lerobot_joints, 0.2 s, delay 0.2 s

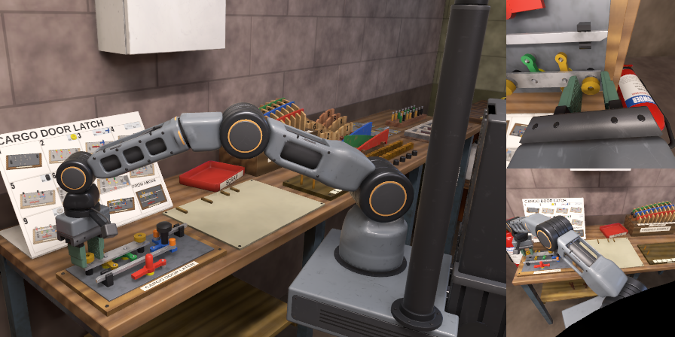R joints -30 60 51 0 69 -144, 593 305 54, -1 0 -100, 11 99 0, 33. Torso joints 510. Base. Camera -83 941 562, 40 -86 -33, -90 -43 3
{"j1.pos": -29.7, "j2.pos": 60.3, "j3.pos": 51.4, "j4.pos": 0.4, "j5.pos": 68.8, "j6.pos": -144.3, "grip.pos": 36, "t1.pos": 509.9, "forward.pos": 0.0, "left.pos": 0.0, "turn_left.pos": 0.0}

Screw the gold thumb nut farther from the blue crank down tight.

{"j1.pos": -29.7, "j2.pos": 60.4, "j3.pos": 51.1, "j4.pos": 0.4, "j5.pos": 68.9, "j6.pos": -144.1, "grip.pos": 0, "t1.pos": 509.9, "forward.pos": 0.0, "left.pos": 0.0, "turn_left.pos": 0.0}
